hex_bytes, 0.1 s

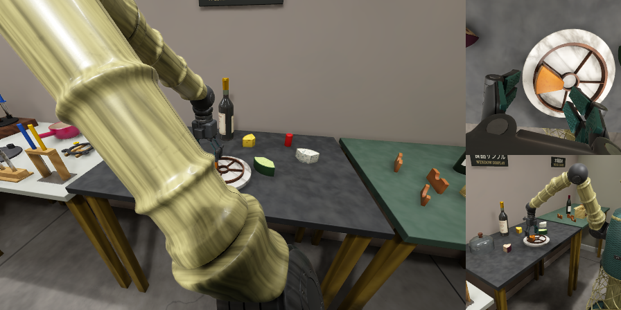R -104 395 645, 1 100 0, 93 -1 -37, 89. Base. Head -70 32. Camera 493, 0 52 85, 100 0 0

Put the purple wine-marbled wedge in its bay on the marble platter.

8237257F27FF7FF91E350800800800800800
